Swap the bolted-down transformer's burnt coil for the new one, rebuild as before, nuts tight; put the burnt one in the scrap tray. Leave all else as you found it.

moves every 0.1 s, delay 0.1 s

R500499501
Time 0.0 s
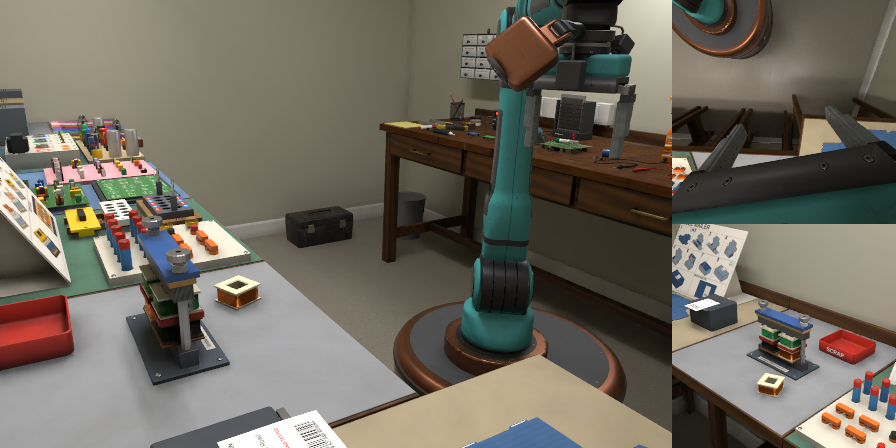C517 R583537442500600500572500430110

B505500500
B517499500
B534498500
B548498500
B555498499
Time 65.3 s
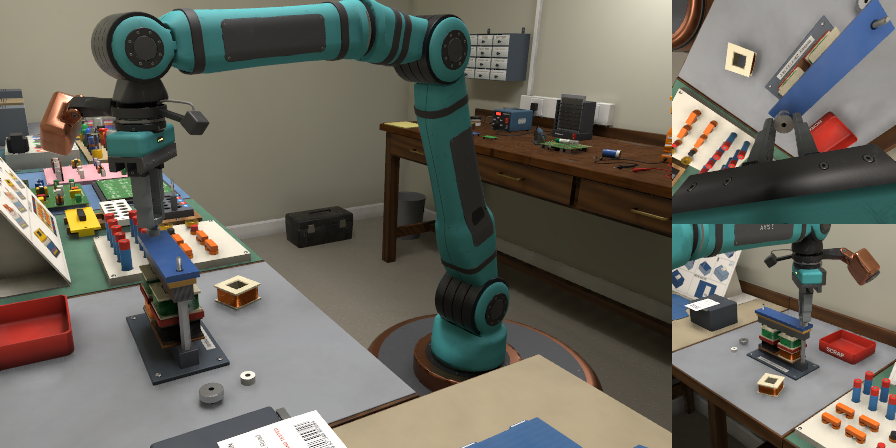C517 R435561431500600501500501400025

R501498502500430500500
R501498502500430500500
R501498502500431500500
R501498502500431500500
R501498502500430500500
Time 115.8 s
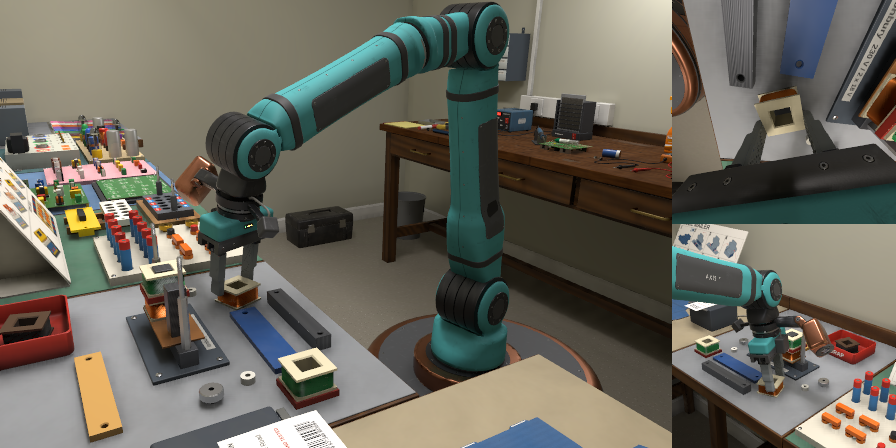C517 R459594449486598511438500421051

R500477500500502500500
R501460499500505500500
R500446494500508500500
R497440487500511500500
R494444475500513500500
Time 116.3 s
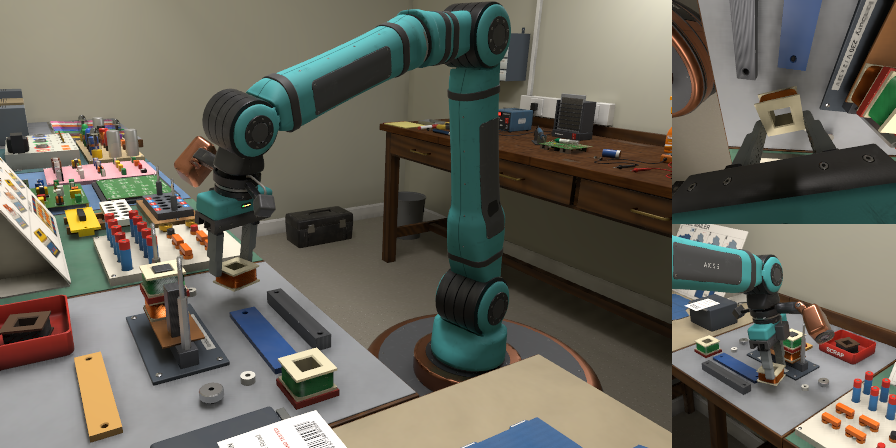C517 R458586449487598511436500423051

R490454462500514500500
R487468451500513500500
R484482443500511499500
R483492440500510499500
R483499439500509500500
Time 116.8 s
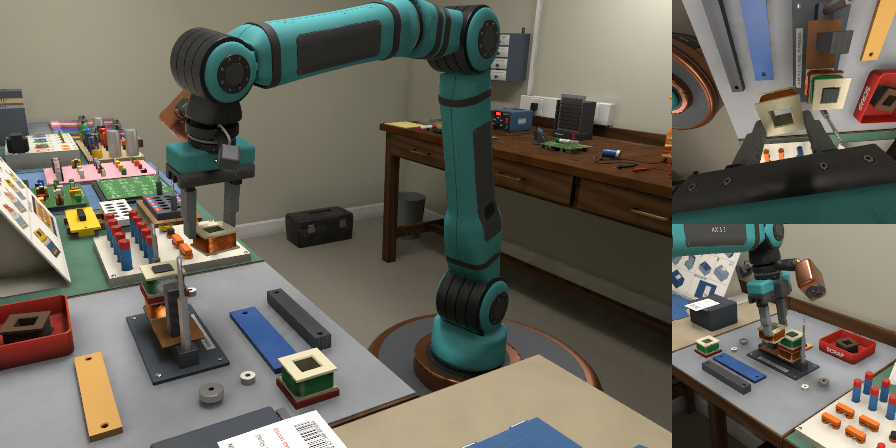C517 R455566435489598514423500437051

R486503446500509500500
R489507458499510500500
R494507473499508500500
R497504487
hold
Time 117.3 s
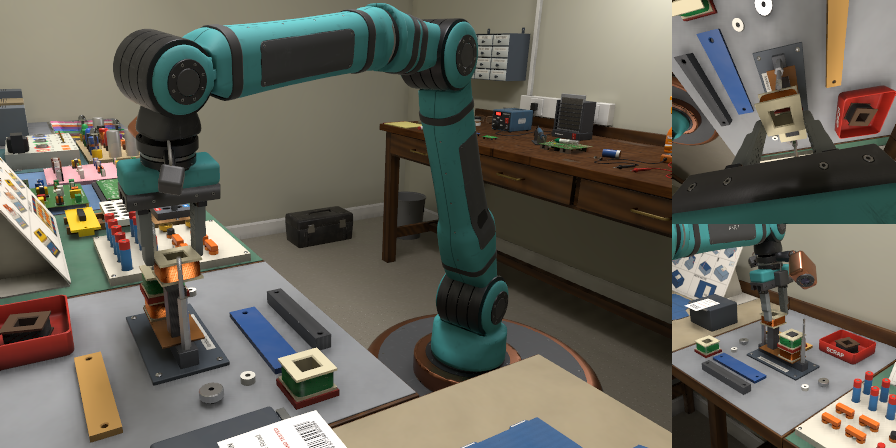C517 R448567411492598515414501450051

hold
R500499501
hold
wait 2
R501501501
R501503502
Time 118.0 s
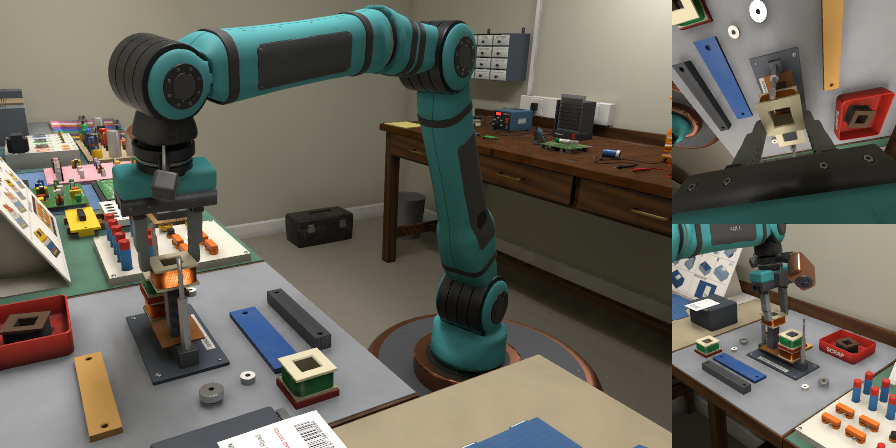C517 R447568410492598515413500450051

R501507502
R500511501
R500518501
R500525500
R501531501
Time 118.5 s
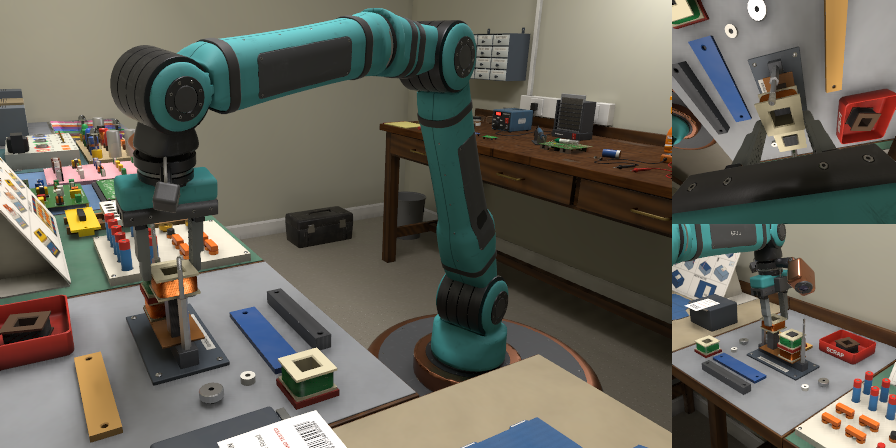C517 R447571410492598515413500450051

R501533501
R501528501
R501520501
R501510501
hold
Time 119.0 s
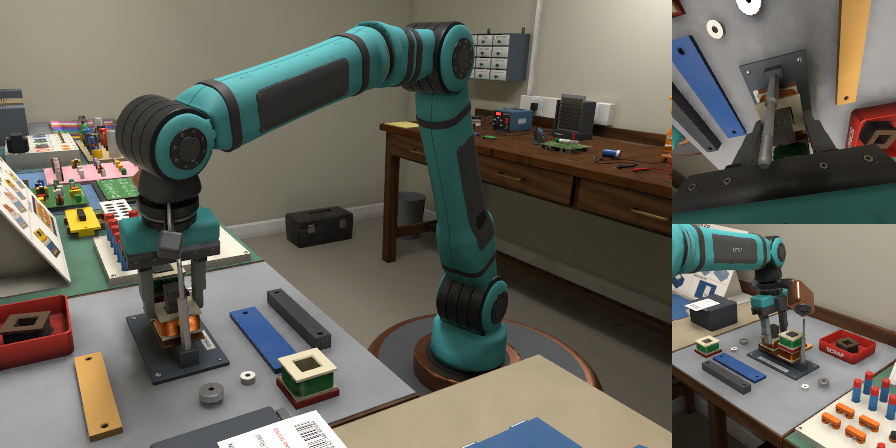C517 R447585410492598515413500450051

hold
R500499500500501500512
hold
hold
hold
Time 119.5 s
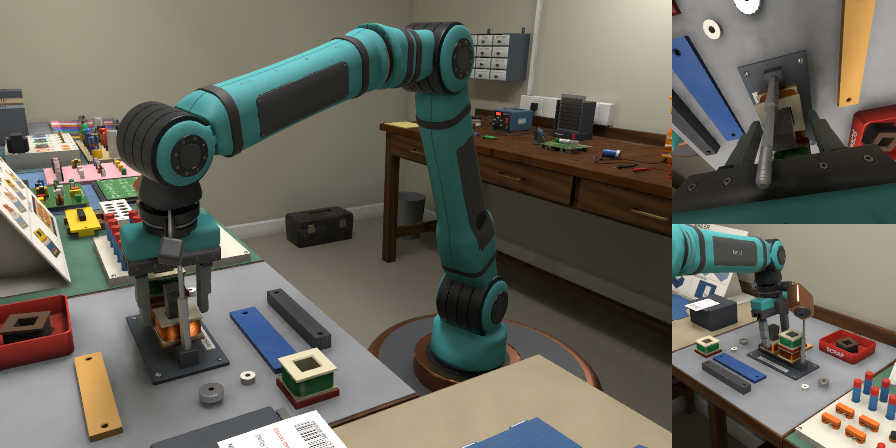C517 R447586410492598515413500451063

R501496501
R501482501
R501465501
R501447501499500500500
R502439500498500499503
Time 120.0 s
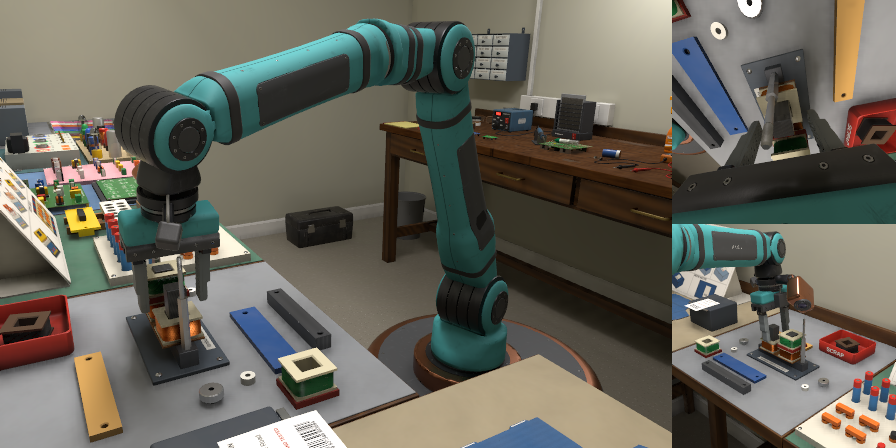C517 R447580410492598515413500451063

R511438496
R522445490498500499500
R539462482498500499500
R551479476498500499500
R559492472498500498500
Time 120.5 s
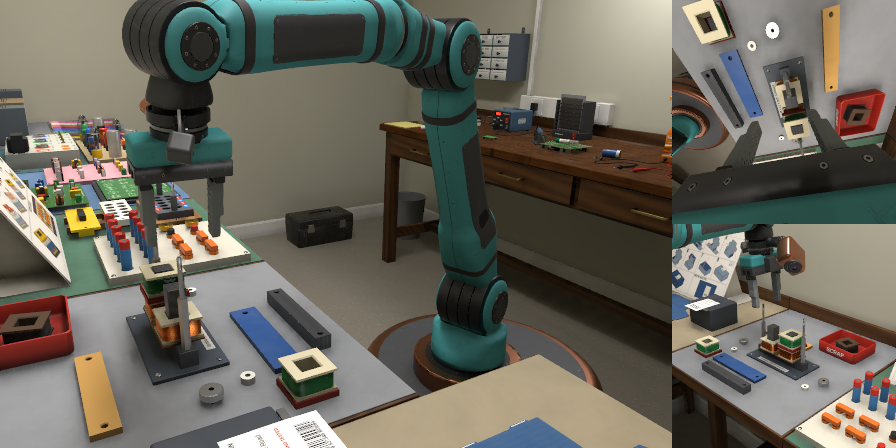C517 R455558406493599512413500451066

R562498471498499498500
R561505472497499498503
R559513473497500498500
R553526476
R544539480498500498500
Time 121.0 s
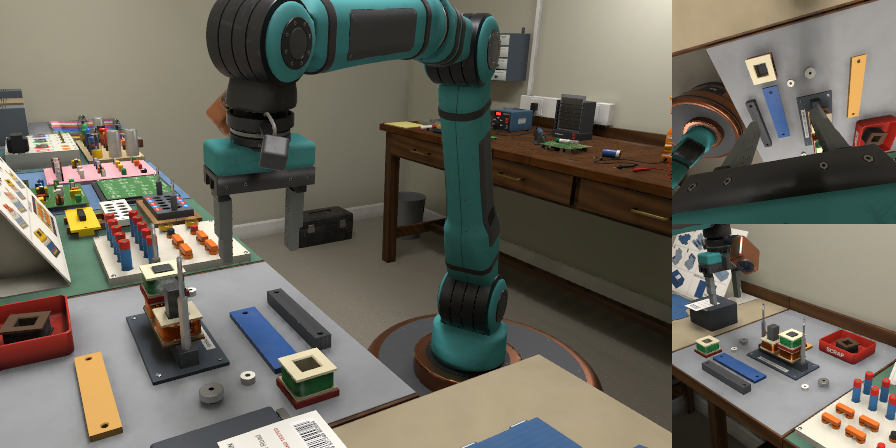C517 R481559394495599509413500451069

R531552486497500498500
R519556492
R509549497
R504537499
R501521501
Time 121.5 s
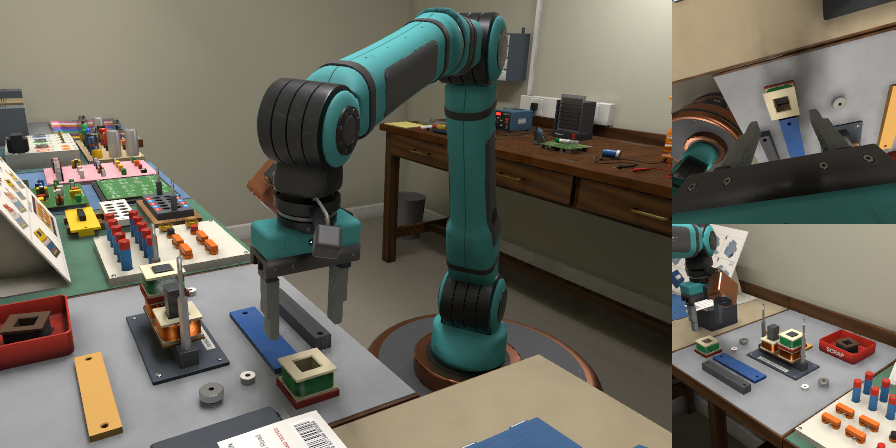C517 R491580388496600507413500451069

hold
hold
hold
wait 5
R500507502
R500517502
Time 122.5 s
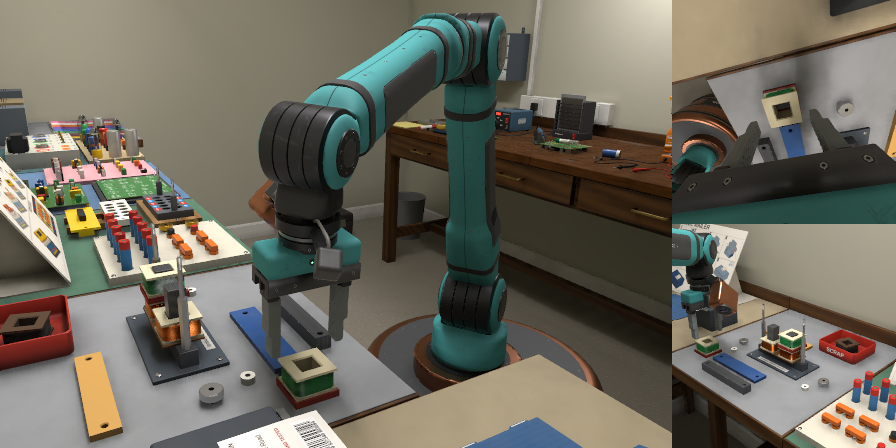C517 R491584388496600506413500451069

R500526501
R500529501
R500527501
R500522502
R500513501
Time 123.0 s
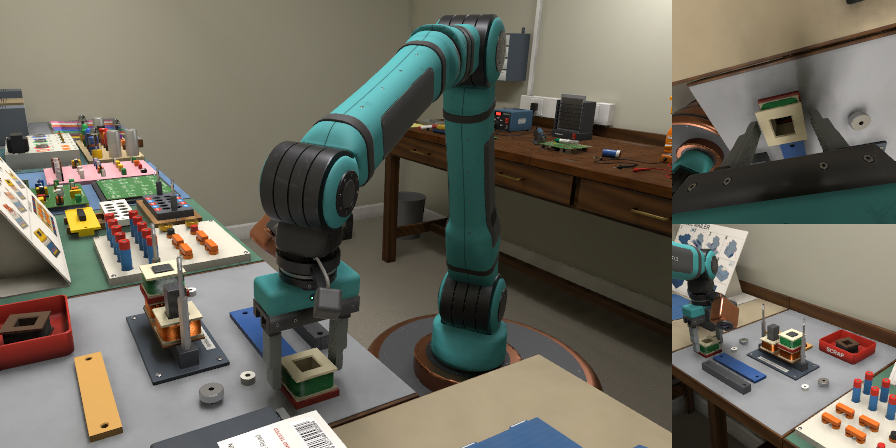C517 R491596388496600506413500451069

R500506501
hold
hold
R500498501499500500483
hold
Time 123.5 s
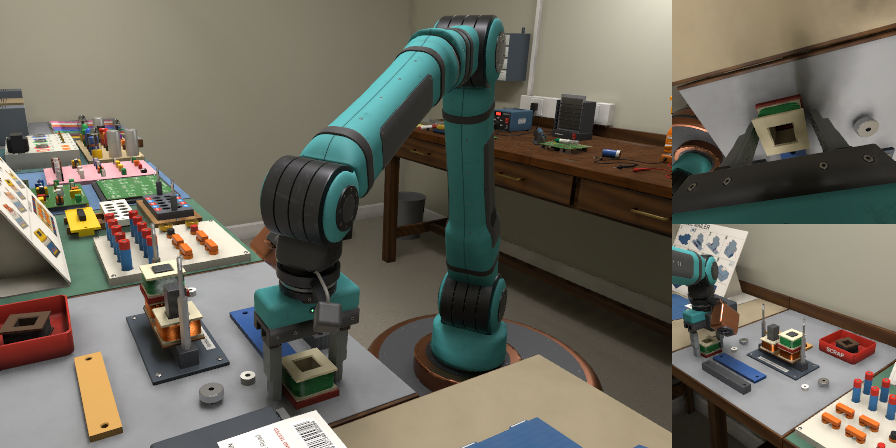C517 R491598389496600506413500451065

hold
hold
R500495501500500500496
R500490501
R500475501
R500457501
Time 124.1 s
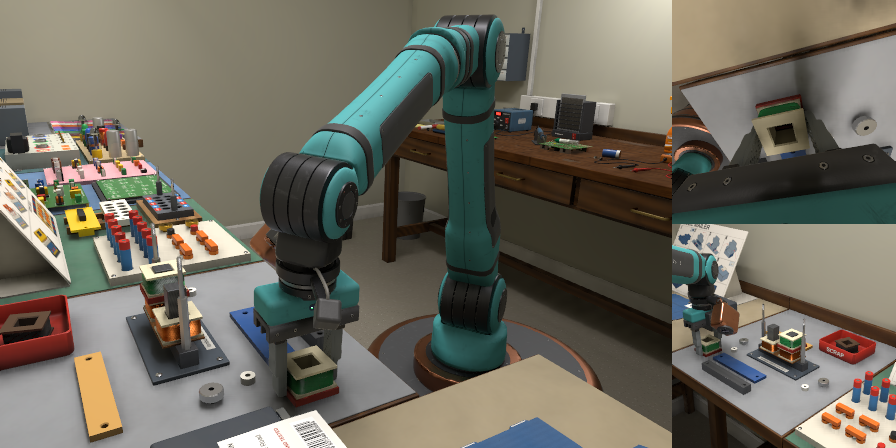C517 R491597388496600506413500451055

R500439502
R500430502
R500427501
R500427501
R492434505
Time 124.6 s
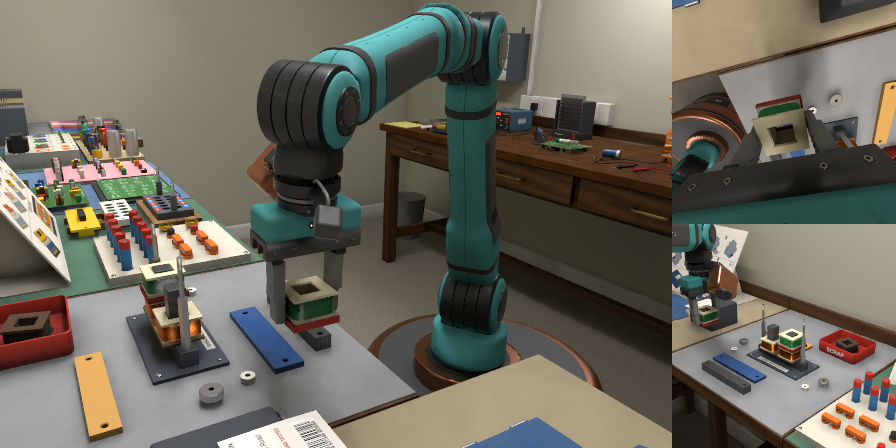C517 R491571389496600506413500451055

R476447512
R458466520
R444483526
R438493530
R435497532
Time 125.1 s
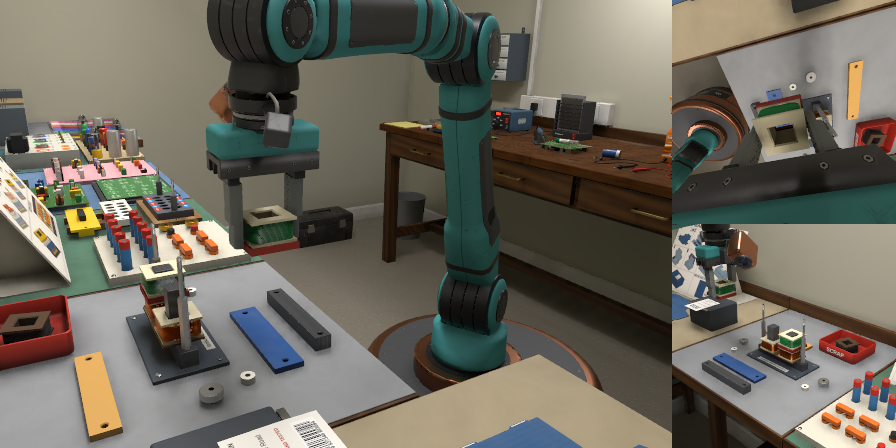C517 R477554395497600506413500451055

R434499532
R435501531
R445514526
R463536518
R482548509
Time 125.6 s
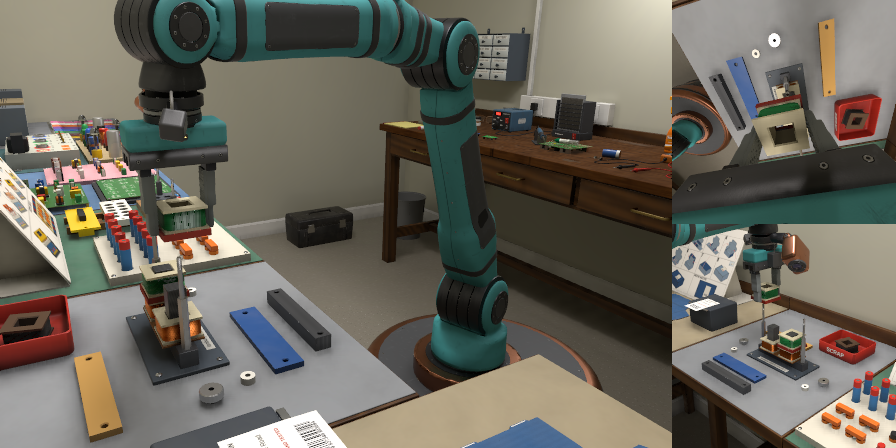C517 R451557407497600506413500451055

R495547504
R500532501
hold
R501504500
hold
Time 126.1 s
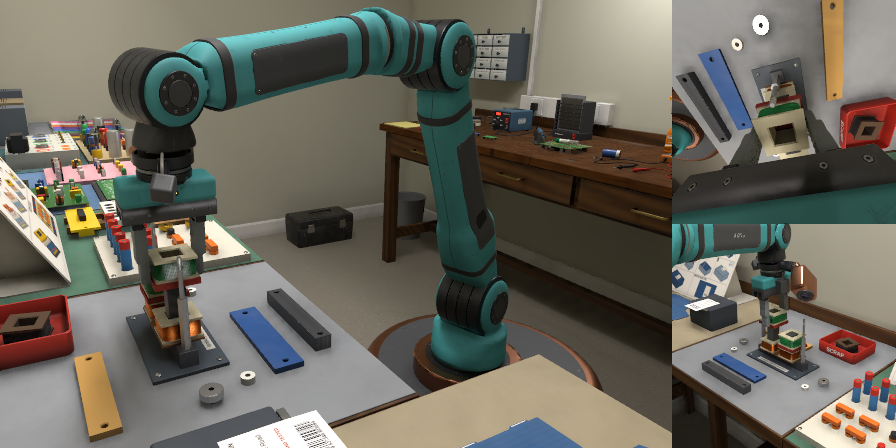C517 R448572409497600506413500451055

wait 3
R501498500
hold
hold
R501501501
R501504501
R501508501
R501511501
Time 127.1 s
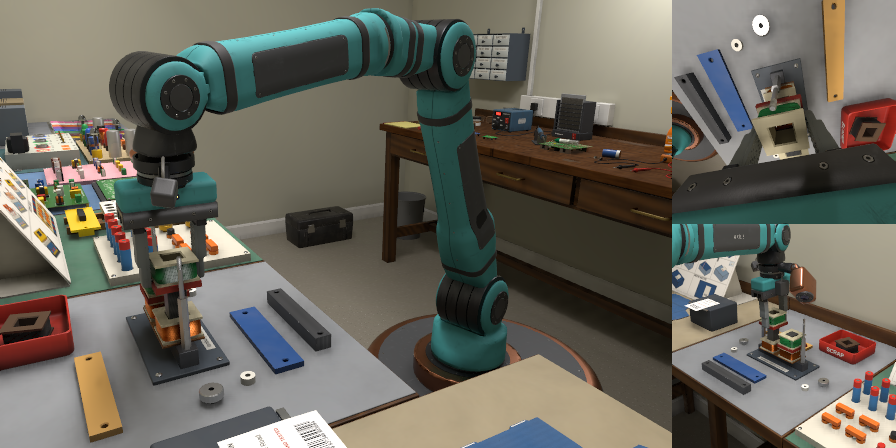C517 R448573408497600506413500451055

R501516501
R501521500
R501522500
R501518500
R500510501
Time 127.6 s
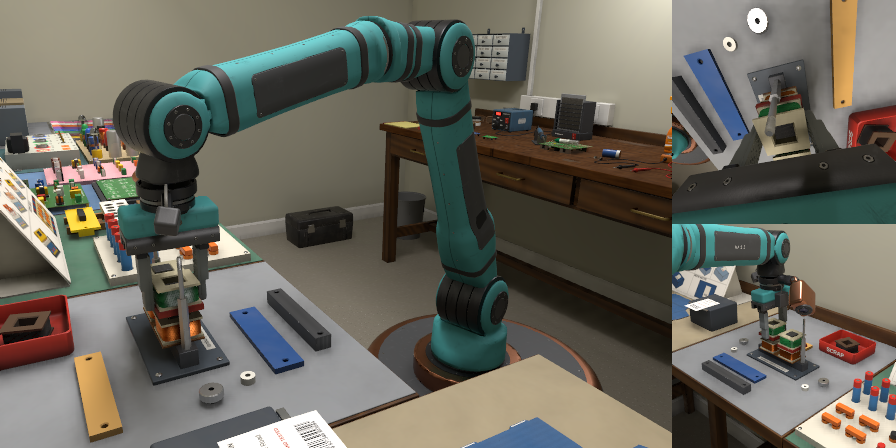C517 R448582408497600506413500451055

hold
hold
hold
R501499501500500500513
hold
hold
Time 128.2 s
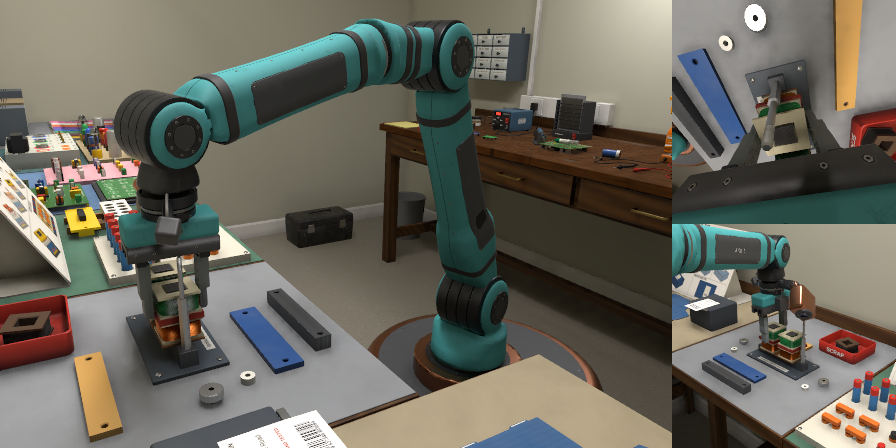C517 R448584409497600506413500451067

hold
R500487500
R500467500
R511455506500500500492
R530460517499500499500
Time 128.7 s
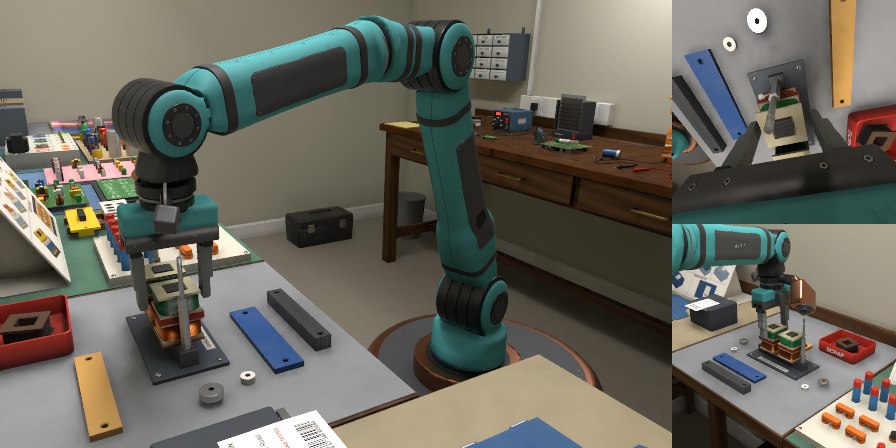C517 R448578408497600506413500451068

R549475527498500499490
R560487534497500498500
R563498535497500498493
R562508535
R557522531498500498493
